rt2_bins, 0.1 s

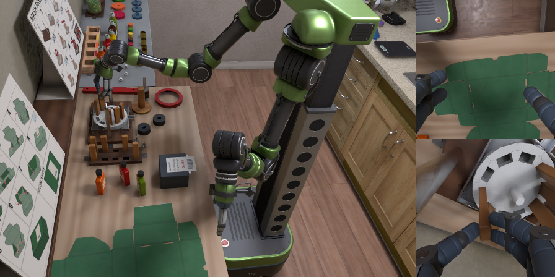R 728 -248 142, 21 19 -96, -61 79 3, 8, tips 0 -14 145, 12 12 146, -12 11 147. L 342 510 263, 0 0 -100, 17 99 0, 90, tips 0 54 145, 12 -53 147, -12 -53 147. Base. Camera 550 1103 1170, -17 -70 -69, -98 15 9

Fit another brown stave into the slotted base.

0 128 128 128 128 128 128 255 128 128 128 128 128 128 128 128 128 128 128 128 128 128 128 73 128 128 128 128 128 128 128 128 128 128 128 128
